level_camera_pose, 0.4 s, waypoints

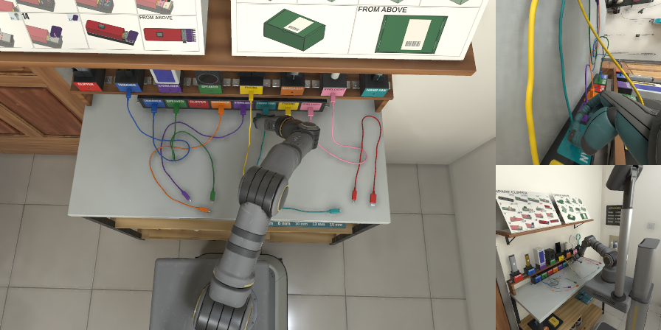R 49 1113 500, 0 70 71, -100 1 -1, 0, tips 15 32 90, 16 43 93, 6 36 54. Base. Camera 1145, 0 96 29, 100 0 0
R512778375500570571400501499000t500500500i500500500m500500500 B500500500

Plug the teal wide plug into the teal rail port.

R512779378501570571400501499000t505523483i506478478m500501499
